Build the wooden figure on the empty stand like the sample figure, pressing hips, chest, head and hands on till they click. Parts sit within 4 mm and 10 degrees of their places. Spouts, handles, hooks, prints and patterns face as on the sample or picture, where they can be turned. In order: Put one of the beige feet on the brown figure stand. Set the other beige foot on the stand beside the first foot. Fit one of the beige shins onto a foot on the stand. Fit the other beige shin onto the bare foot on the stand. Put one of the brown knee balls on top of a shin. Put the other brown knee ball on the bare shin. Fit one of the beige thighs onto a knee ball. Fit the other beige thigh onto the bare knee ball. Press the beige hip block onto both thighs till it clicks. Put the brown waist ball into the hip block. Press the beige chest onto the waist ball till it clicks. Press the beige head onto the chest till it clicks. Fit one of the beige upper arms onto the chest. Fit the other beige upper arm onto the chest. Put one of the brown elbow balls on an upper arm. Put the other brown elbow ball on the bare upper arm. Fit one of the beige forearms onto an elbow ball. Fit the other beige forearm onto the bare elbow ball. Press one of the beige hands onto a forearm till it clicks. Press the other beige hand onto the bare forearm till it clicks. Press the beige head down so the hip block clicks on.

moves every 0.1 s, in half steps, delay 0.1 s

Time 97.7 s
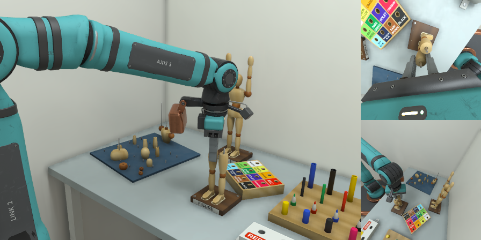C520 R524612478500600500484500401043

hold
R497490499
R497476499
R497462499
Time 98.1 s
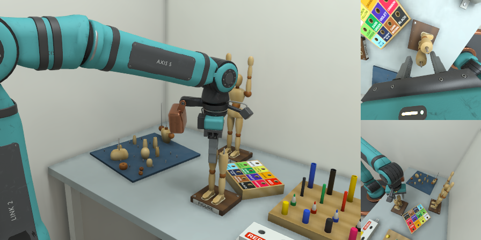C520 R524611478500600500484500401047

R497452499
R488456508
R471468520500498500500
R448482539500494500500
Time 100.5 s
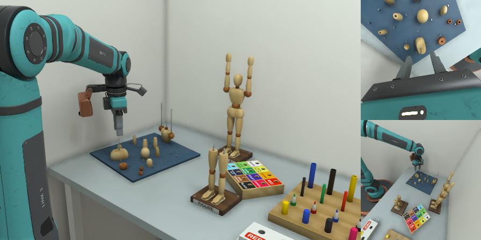C520 R448619537500600500531500405047

R499506498
R501504497
R501500497
hold
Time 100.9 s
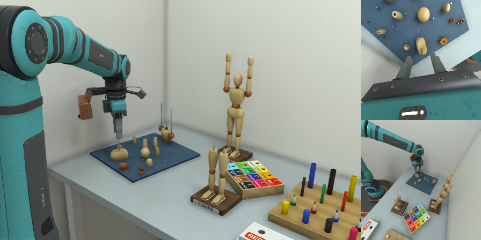C520 R448621537500600500531500405047

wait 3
R501496496
R503496495
hold
R501498497
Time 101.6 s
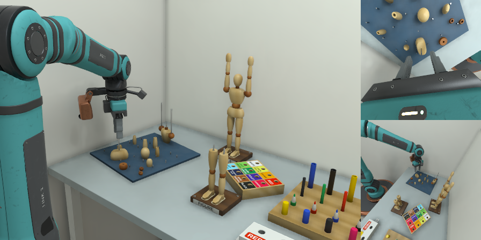C520 R448621537500600500531500405047

hold
hold
R499512498
R499530496
R499554496
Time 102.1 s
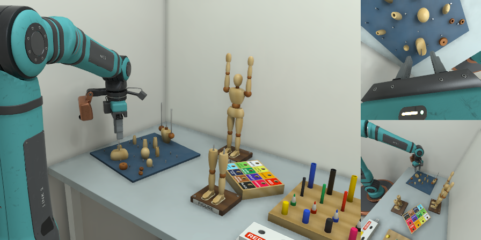C520 R448622537500600500531500405047

R499566496
R501568497
R501556497
R501538497
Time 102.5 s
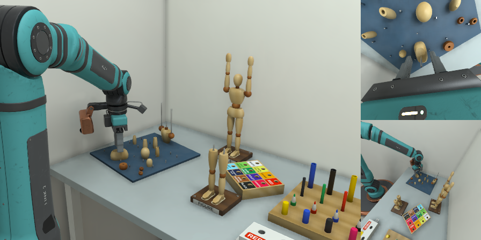C520 R448636537500600500531500405047

R499522498
R499510498
R499504498
hold
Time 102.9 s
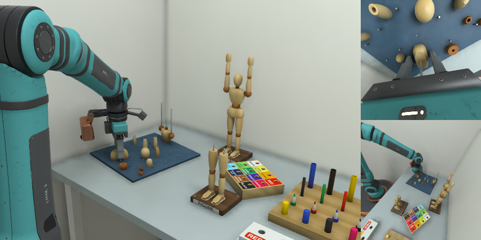C520 R448639537500600500531500405047

hold
hold
R501496497500500500460
R501496497500500500460
R499498498500500500460
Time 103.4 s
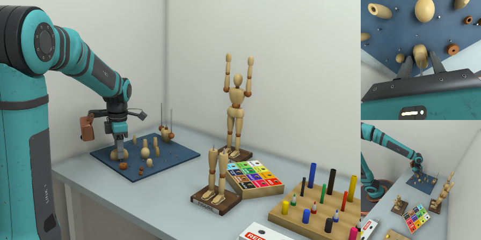C520 R448639537500600500531500405035

R499498498500500500490
R499490498500500500490
R499474498500500500490
R503458495
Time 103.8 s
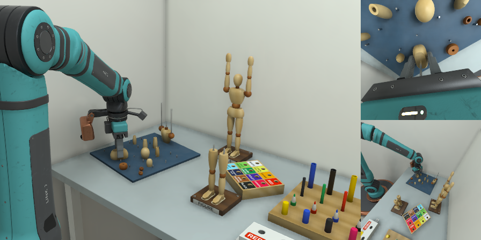C520 R448639537500600500531500405033

R508452491
R525448479500504500500
R547446463500510500500
R568442445500518500500
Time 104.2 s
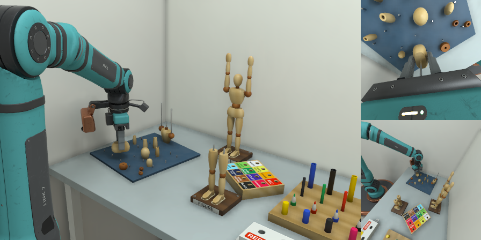C520 R451630535500600500530500405033

R583444434500528500500
R590444428499534498500
R593448426499538498500
R593448426499540498500
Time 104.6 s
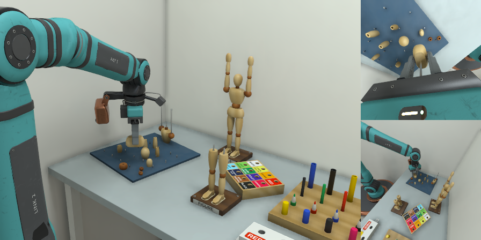C520 R466620522499600500512500401033

R595450424499540498500
R595450424499540498500
R595450426499540498500
R593450426499540498500
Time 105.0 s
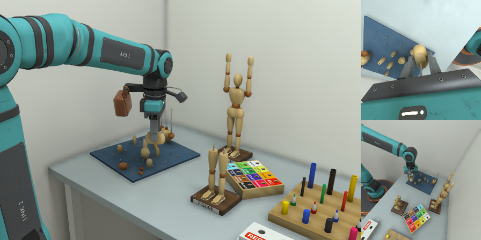C520 R484610508499600501486501401033

R593452426499540498500
R595452426499540498500
R595452426499540498500
R595454424497540499500
